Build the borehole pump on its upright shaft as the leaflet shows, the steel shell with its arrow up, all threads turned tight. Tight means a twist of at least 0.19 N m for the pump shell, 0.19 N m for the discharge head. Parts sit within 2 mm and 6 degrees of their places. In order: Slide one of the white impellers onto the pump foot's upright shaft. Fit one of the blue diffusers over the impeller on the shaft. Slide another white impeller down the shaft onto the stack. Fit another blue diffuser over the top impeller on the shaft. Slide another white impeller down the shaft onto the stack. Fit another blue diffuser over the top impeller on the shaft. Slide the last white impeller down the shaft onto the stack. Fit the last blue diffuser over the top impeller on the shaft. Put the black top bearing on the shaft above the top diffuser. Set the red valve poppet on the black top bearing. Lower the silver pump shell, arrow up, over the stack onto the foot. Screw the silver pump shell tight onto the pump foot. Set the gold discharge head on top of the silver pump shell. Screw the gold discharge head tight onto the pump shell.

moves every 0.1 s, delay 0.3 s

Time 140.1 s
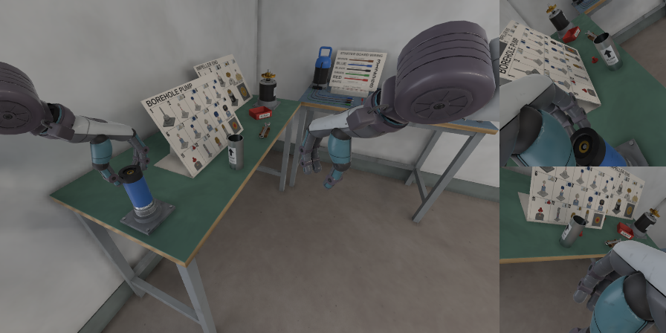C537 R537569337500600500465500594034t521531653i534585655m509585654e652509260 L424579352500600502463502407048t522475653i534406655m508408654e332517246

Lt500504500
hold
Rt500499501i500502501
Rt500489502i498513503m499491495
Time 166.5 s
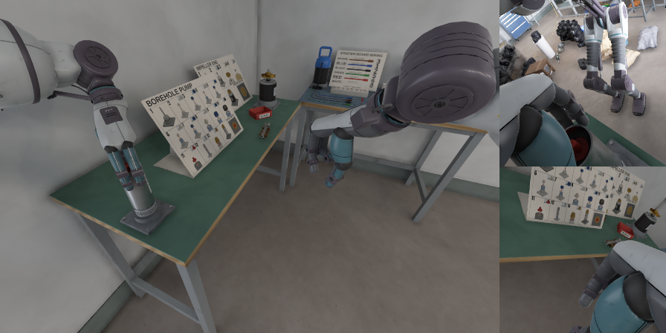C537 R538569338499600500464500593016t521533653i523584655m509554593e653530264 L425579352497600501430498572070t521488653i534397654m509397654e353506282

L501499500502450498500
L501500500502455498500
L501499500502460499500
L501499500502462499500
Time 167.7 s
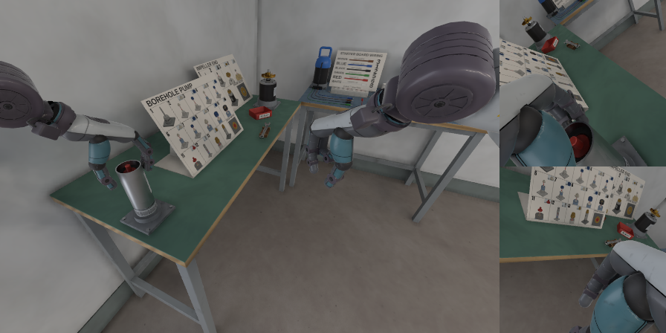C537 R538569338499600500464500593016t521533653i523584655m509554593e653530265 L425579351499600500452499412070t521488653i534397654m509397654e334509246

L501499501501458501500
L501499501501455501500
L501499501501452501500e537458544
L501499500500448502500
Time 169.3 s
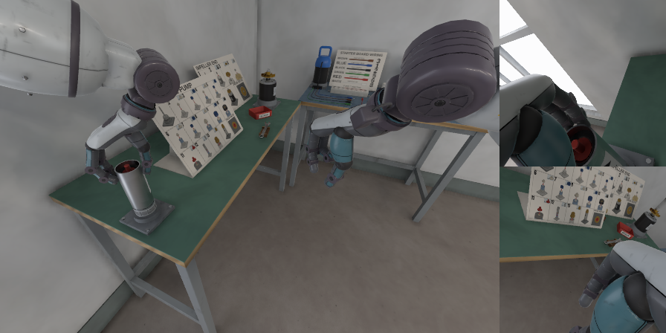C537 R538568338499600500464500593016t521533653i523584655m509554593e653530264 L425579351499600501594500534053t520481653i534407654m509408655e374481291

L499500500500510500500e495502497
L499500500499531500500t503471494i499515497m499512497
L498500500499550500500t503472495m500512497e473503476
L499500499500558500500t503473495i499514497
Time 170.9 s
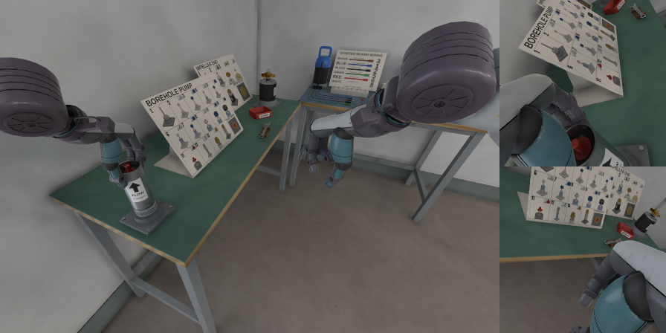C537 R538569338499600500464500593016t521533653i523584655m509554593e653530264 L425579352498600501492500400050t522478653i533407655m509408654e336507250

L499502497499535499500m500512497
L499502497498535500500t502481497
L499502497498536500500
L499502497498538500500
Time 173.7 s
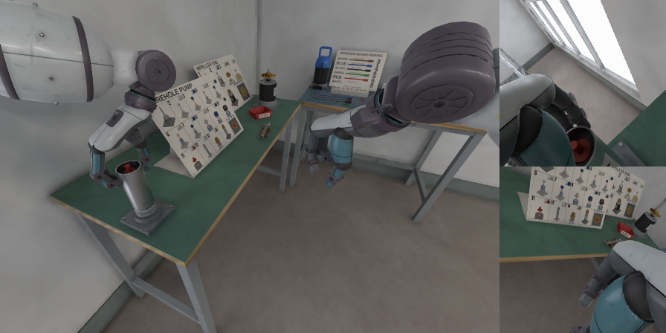C537 R538569338499600500464500593016t521533653i523584655m509554593e653530265 L425579352499600501563500578058t520485654i534406654m509406654e369499296

L499501501501443500500
L499501500501441499500t500497500
L499499499501440499500
L499499499501440498500
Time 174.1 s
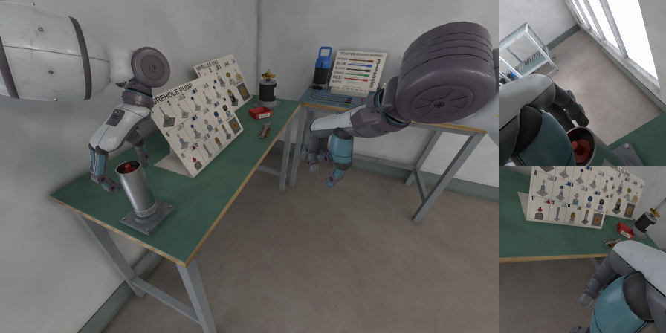C537 R538569338499600500464500593016t521533653i523584655m509554593e653530265 L425579351499600501535500594072t521490653i534397654m509398654e368500296

L499499500501441498500
L500500500501441498500
L500500500501441498500
L500500499501441498500
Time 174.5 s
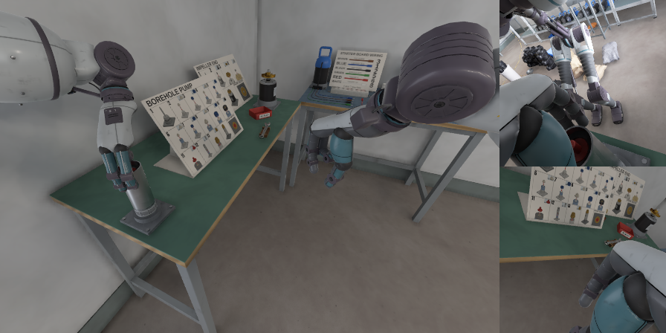C537 R538569338499600500464500593016t521533653i523584655m509554593e653530264 L425579351497600501455498589070t522487653i534397654m509397654e359503287

L500499499502444498500
L500499499502448498500
L501499500502453498500
L501500500502458499500
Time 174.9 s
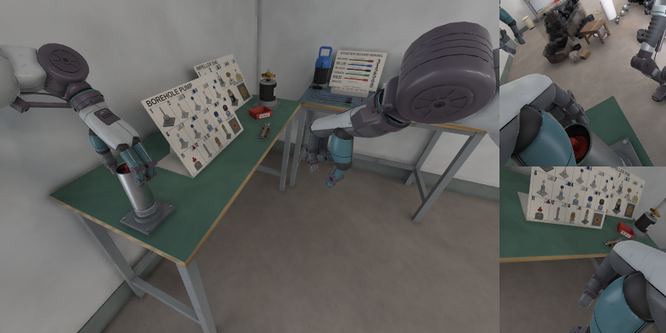C537 R538569338499600500464500593016t521533653i523584655m509554593e654531264 L425580352497600499402498518070t522487653i534397654m509397654e342507265

L501499500502462499500e488507472
L501499500502464499500
L501499500502465499500
L501499500502466500500
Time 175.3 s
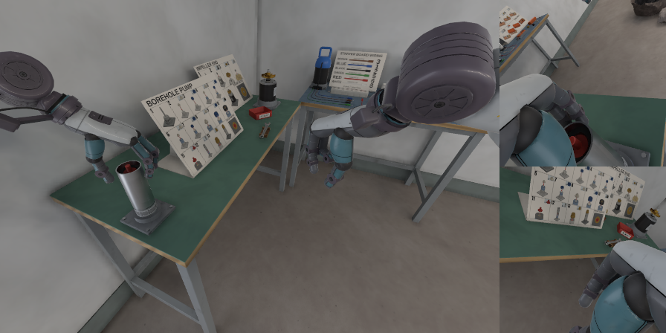C537 R538569338499600500464500593016t521533653i523584655m509554593e654531265 L424580352498600499408498462070t522487653i534397654m509397654e336509254

L501499500502466500500
L501499500501466501500e502489498
L501499500501467501500e501499504
L500500500501466501500e501507510
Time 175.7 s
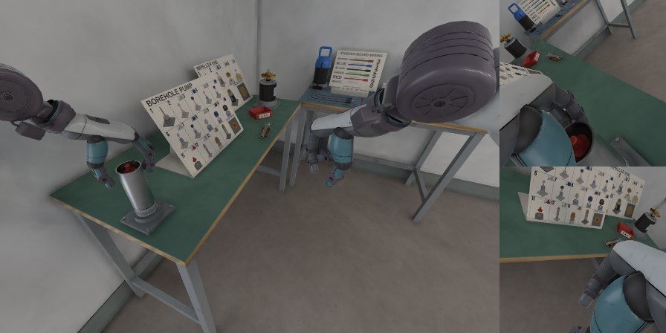C537 R538569338499600500464500593016t521533653i523584655m509554593e653530265 L424579352500600499441499419070t522487653i534397654m509397654e334507246

L499500500501463501500e505502517
L500500500501459501500
L501498501502457501500
L502498501501453502500e533459542
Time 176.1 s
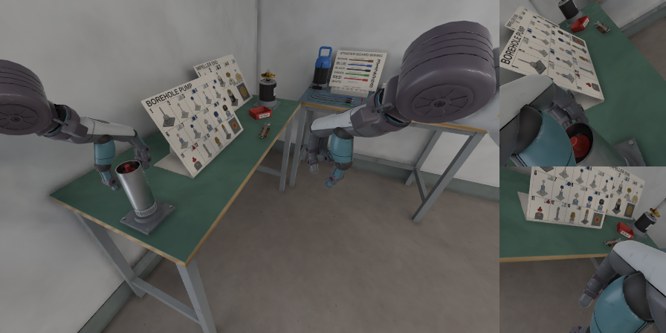C537 R538569338499600500464500593016t521533653i523584655m509554593e653530265 L424579351500600499478499402070t522487653i534397654m509397654e335507248

L502499500501450502500
L501500501500446502500
L500500501500444501500
L500499501500442501500
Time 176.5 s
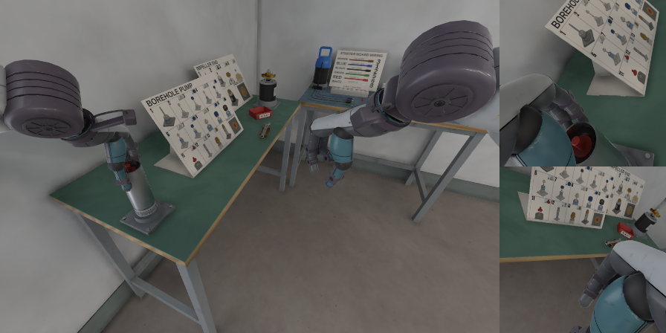C537 R538569338499600500464500593016t521533653i523584655m509554593e653530265 L424579351501600500537500407070t522487653i534397654m509397654e343498259

L500499500500441502500t500499500i500501500m500501500
L501499500499441502500t500495500i500505500m500504500
L501500501499442502500t500492500i500508500m500508500e534498534
L501500501499459501500t500489500i500510500m500510500
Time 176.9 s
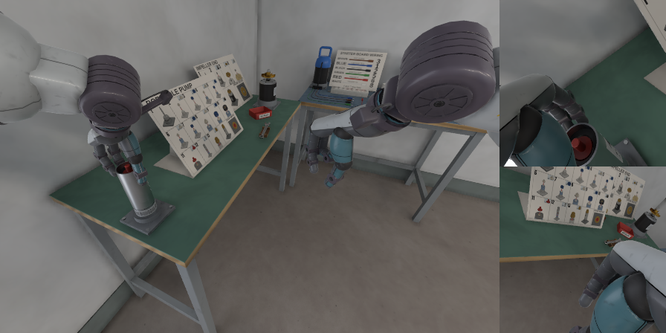C537 R538569338500600500464500593016t521533653i523584655m509554593e653530265 L424579351501600501591499459070t522487653i534397654m509397654e361484278

L500500500499481501500t500499500i500501500m501500500
Lt501493500i500501500m500500499
Lt502484497i499504499m500503498
Lt503473495i499510498m499510497
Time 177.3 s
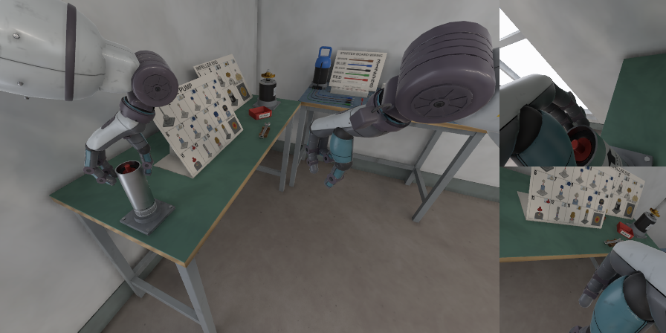C537 R538569338499600500464500593016t521533653i523584655m509554593e653530264 L425580352500600501595500532057t521482653i534405654m509405654e373482290

Lt502474495
L498500500499509500500t502472494i499513498m500510498
L497500500499530500500
L497499500500549500500m500510499e475501476
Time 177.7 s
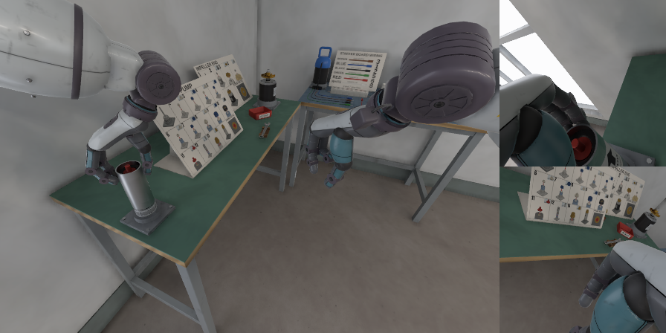C537 R538569338499600500464500593016t521533653i523584655m509554593e653530265 L425580352499600501594500535051t521479653i533407654m509408652e375482291

L498500499500558500500
L498500499500559500500t503472494
L499500499500559500500e450521454
L499500499500559499500
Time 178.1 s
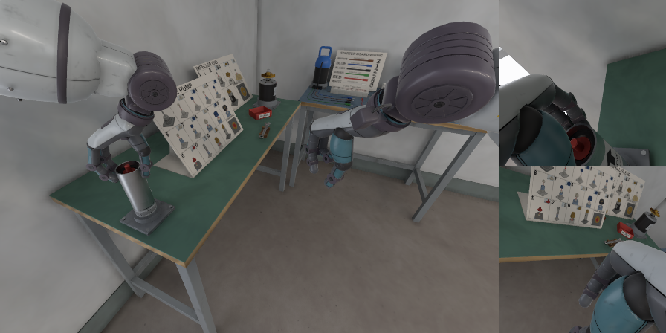C537 R538569338499600500464500593016t521533653i523584655m509554593e653530264 L425580352499600500600501501050t520479653i533408654m509409653e370482287

L499501499500556499500t502474495
L499501499500553499500
L500501499500549499500t500475495i499512498m500508497
L500501498500545498500t500476495
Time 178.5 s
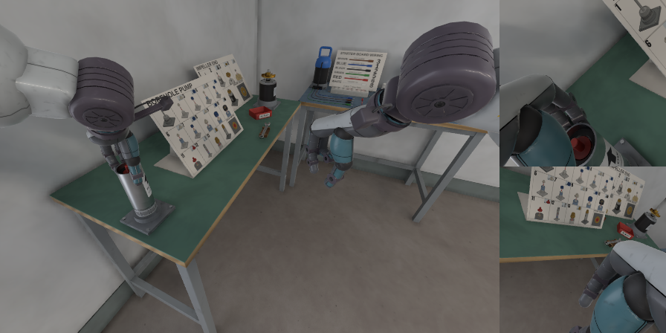C537 R538569338499600500464500593016t521533653i523584655m509554593e653530264 L425579352498600499569501428049t522478653i534408654m508409654e353489271

L500501498499542498500t500477496m500509498
L500501498499540498500m500510498
L500501499499538499500t501477496i498515498
L500502498499537499500
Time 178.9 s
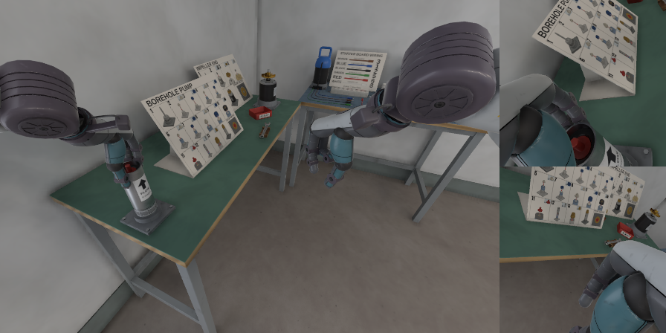C537 R538569338499600500464500593016t521533653i523584655m509554593e653530264 L425579352498600500508501400049t522477653i534406654m509408653e338503254

L500502498499536499500
L500502498499535499500t502479496i499514498
L500502498498535500500
L500502498498536500500
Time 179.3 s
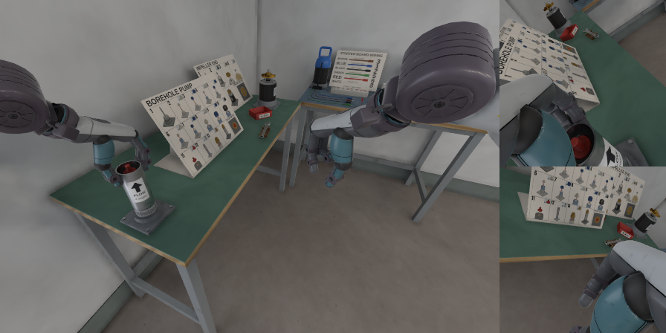C537 R538569338499600500464500593016t521533653i523584655m509554593e653530264 L425579352498600501456500410049t521476653i534406654m508407654e333512246

L500502498498537500500t503481496i499513498
L499502497498538501500
L499502497498541501500
L499502497498545501500t504481496m500511497
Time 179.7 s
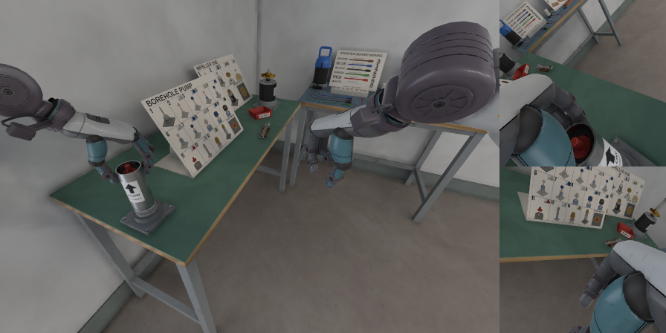C537 R538569338499600500464500593016t521533653i523584655m509554593e653530264 L425579352499600502419500441049t520476653i534406655m508407654e333513249

L499502497498549501500
L499502497498554502500e528491549
L499502497498557502500t506480496
L498501497498559502500
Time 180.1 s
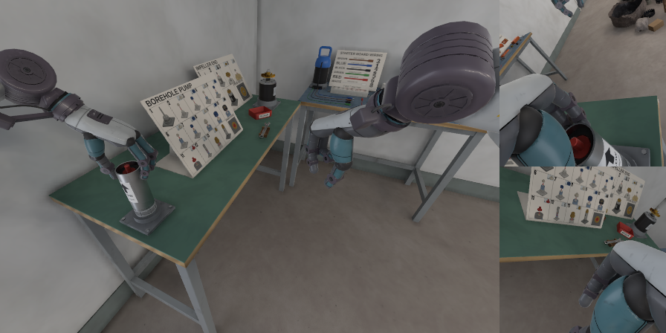C537 R538569338499600500464500593016t521533653i523584655m509554593e653530264 L425579352500600502400500493050t519476653i534406654m508407654e338511259

L498501497499560502500t507477496i498512498
L498501497499560503500e539482541
L498501497499560503500
L498501498499560503500
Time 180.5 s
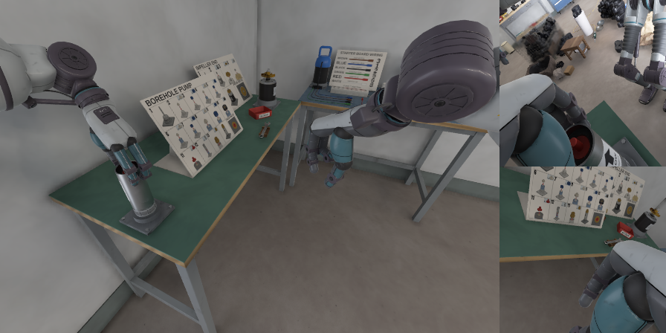C537 R538569337499600500464500593016t521533653i523584655m509554593e653530264 L425579352501600501423500564050t518477653i534407654m508407653e350507278

L497501498499560502500
L497501498499560502500
L497500498500556502500t505481497i500508499m501506499
L497500499500536502500t501493500i500502500m500502500
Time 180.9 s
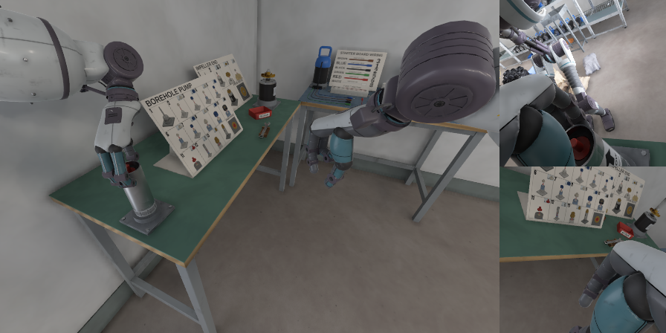C537 R538569338499600500464500593016t521533653i523584655m509554593e653530264 L425579352501600501495499600050t519479653i533408654m508409653e363502292

L497500499500515502500t499500500i500499500m500499500
hold
Lt500499500i500498500m500498500
Lt500498500i500498500m500498500
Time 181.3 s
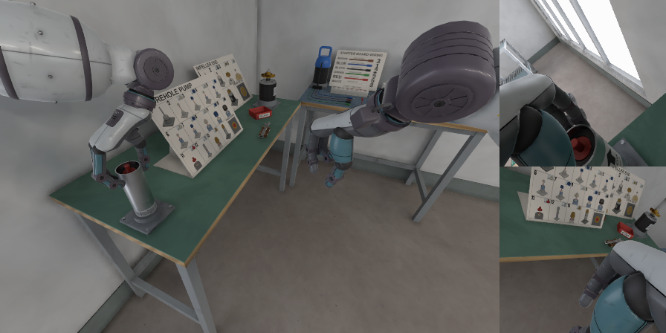C537 R538569338499600500464500593016t521533653i523584655m509554593e653530265 L425579352500600500561499579051t521480654i533408654m508410653e368499296

Lt501500500i500496500m500496500
Lt502503499i500493500m500492500
L499501500500496500500t502506499i500491500m501490501
L500501500500477500500t503505499m501493501
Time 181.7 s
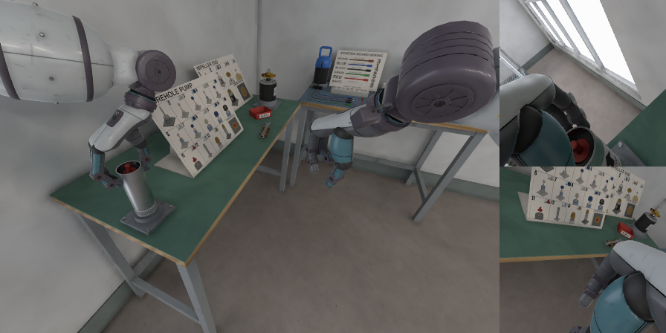C537 R538569338499600500464500593016t521533653i523584655m509554593e653530264 L425579352499600500563500578056t519483654i533407654m508408653e369499296

L500500500501456500500t501502500
L499500500501444500500i501499500
L499500500500441499500m500499500
L499500500500441499500t500499500
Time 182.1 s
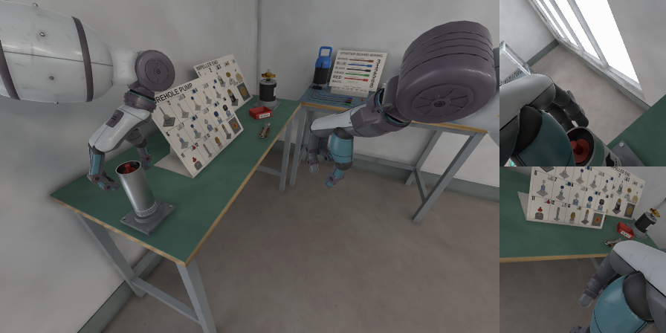C537 R538569338499600500464500593016t521533653i523584655m509554593e653530265 L425580351499600501547500589071t521489653i533397654m509398654e368500296

L499500500501440499500
L499500500501440499500
L499500499501441498500
L500500499502441498500
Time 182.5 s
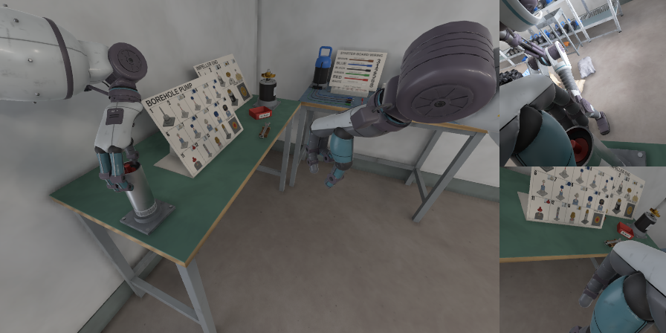C537 R538569338499600500464500593016t521533653i523584655m509554593e653530264 L425580351498600501478499597071t521488653i534397654m509397654e363502291

L500500499502441498500
L500499500502445498500
L500499500502449498500
L501499500502453498500
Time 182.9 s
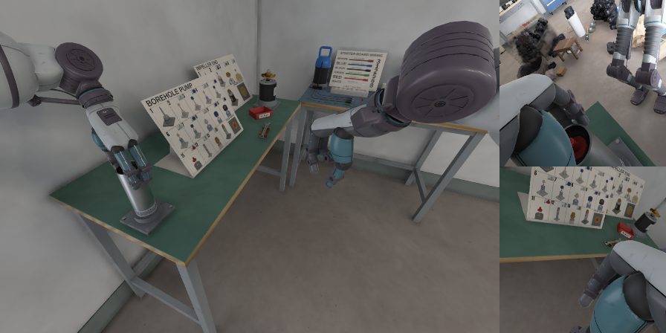C537 R538569338499600500464500593016t521533653i523584655m509554593e653530264 L424580351497600500413497550070t522488653i534397654m509397654e349505276

L501499499502457498500
L501499499502461499500
L501500500502463499500e491502476
L501499500502465500500
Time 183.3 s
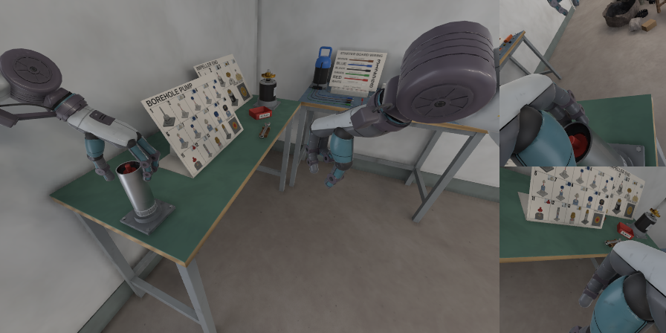C537 R538569338499600500464500593016t521533653i523584655m509554593e653530264 L424580352498600499404498472070t522488653i534397654m509397654e337509254

L501499500502467500500e497497487
L501499500502468500500
L501500500501467500500
L501499500501467501500e502493502
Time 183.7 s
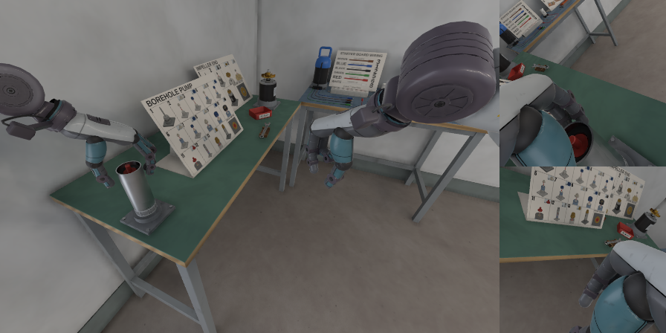C537 R538569338499600500464500593016t521533653i523584655m509554593e653531264 L424580351499600499430499429070t522488653i534397654m509397654e334508247

L501499500501466501500e502503509
L500500500501464501500e503506515
L499500501502461501500
L500499501502458501500e520474530
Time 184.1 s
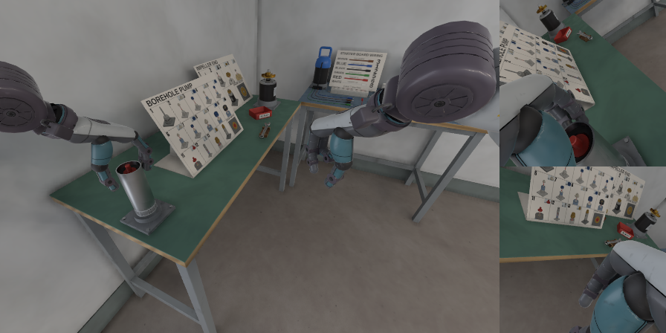C537 R538569338499600500464500593016t521533653i523584655m509554593e653530265 L425580351500600499463499407070t522488653i534397654m509397654e335505247

L501499500501454501500
L502499500500451501500
L501499501500448502500
L501499501500445502500
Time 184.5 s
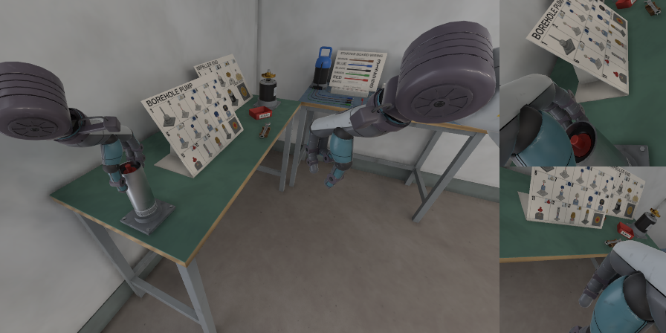C537 R538569338500600500464500593016t521533653i523584655m509554593e654530265 L424580351500600500516500401070t522488653i534397654m509397654e339503254

L501499501500442502500e552472552
L501500500500441502500
L500500500499441502500t500496500i500504500m500503500
L500500501499441501500t500492500i500507500m500506500
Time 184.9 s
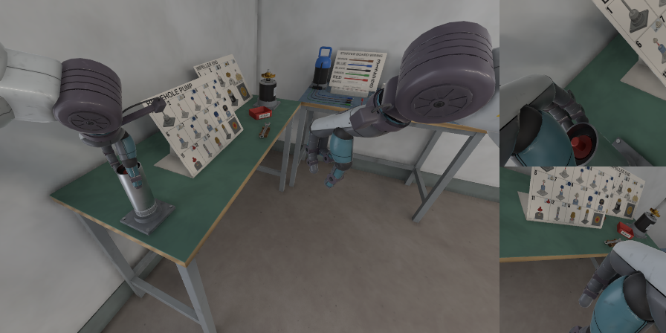C537 R538569338500600500464500593016t521533653i523584655m509554593e653530265 L424580351501600501577500436070t522488653i534397654m509397654e355487272

L500499501499451501500t500489500i500510500m500509500
L500500500499473501500t500489500i500506500m500511500e515502515
Lt500502500i500505500m500505500
L499500499499499501500i500504500m500504500
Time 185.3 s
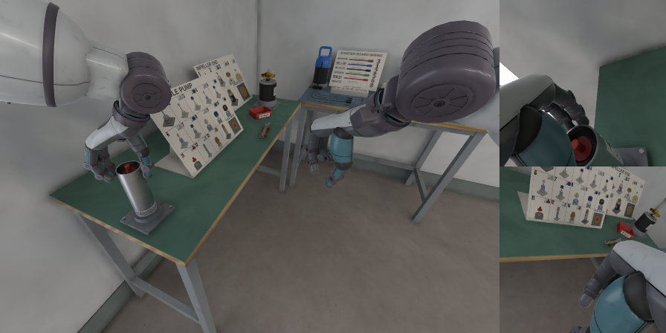C537 R538569338500600500464500593016t521533653i523584655m509554593e653530265 L424580351500600501599499513064t522485653i534401654m509399654e371482288

Lt501492499m500502499
L500500500500502500500t502480498i499507499m500507498
L500500501500519500500t503470495i498511498m500510497
L499500500499539500500e482500483
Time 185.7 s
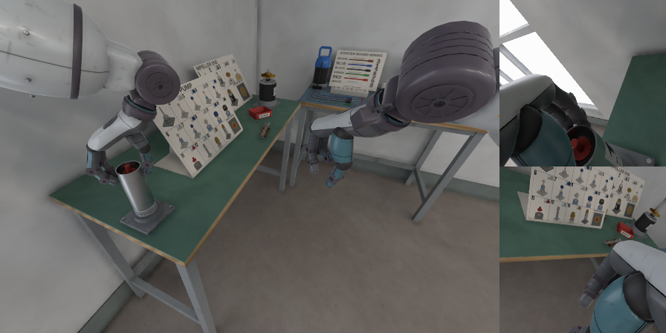C537 R538569338499600500464500593016t521533653i523584655m509554593e653530265 L425580351499600501593500536055t521483653i534408654m509408654e375482291

L499500499499551500500t503472495i499514497m500512497
L499500499500553500500t502472495
L499500499500554500500t501473495
L500500499500554500500t501474495i498513497m499511497e454522458
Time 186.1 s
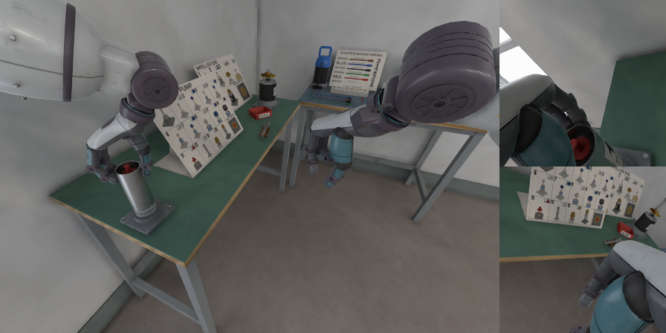C537 R538569338499600500464500593016t521533653i523584655m509554593e653530264 L424580351499600500599501511050t521480653i533409655m509410654e372482288

L500501499500554499500t500476496
L500501498500553499500t500478496i498512498m499510497
L500501498500551499500
L500501498500549499500t499479497
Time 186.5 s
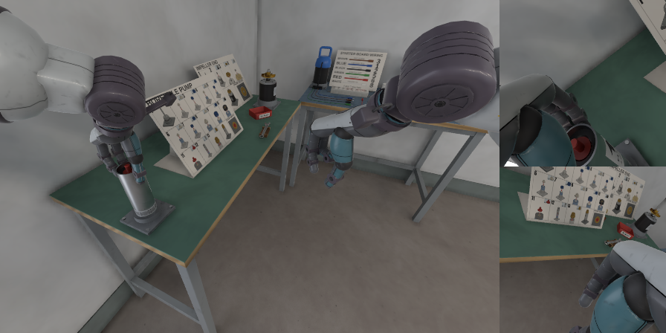C537 R538569338499600500464500593016t521533653i523584655m509554593e653530264 L424580352498600499581501441049t522479653i534409654m509410654e358485275

L500501498500546498500t499480497
L500502497500542498500
L499502497499539498500
L499502498499537499500t500483497
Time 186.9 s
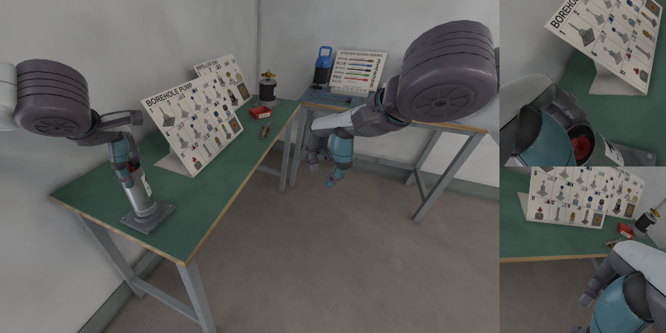C537 R538568338499600500464500593016t521533653i523584655m509554593e653530264 L425579352497600500523500403050t522478653i534408655m508409654e341499257

L500502498499536499500
L499502497499535499500i499513498m501511498
L499502498498533499500
L499502498498532499500
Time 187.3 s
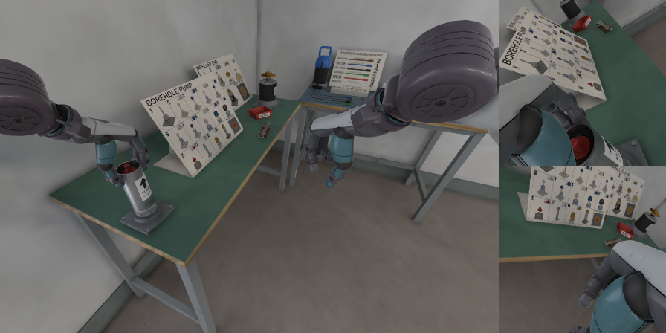C537 R538568338499600500464500593016t521533653i523584655m509554593e653530264 L425579352498600501467500405050t521478653i534407655m508408654e334510247

L499502497498531500500
L499502497498530500500t501485498
L499502497498530500500
L498502497498530500500i499512498m500511497
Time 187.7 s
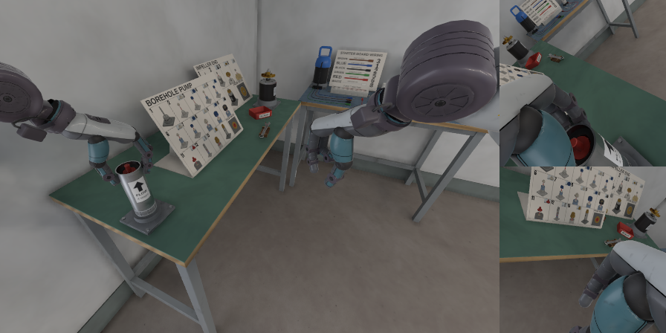C537 R538568338499600500464500593016t521533653i523584655m509554593e653530264 L425579352499600502428500430050t520478653i534407655m509408655e333513247

L498502497498531501500
L498502497498531501500
L499502497498525501500i499513498
L498502497498518500500
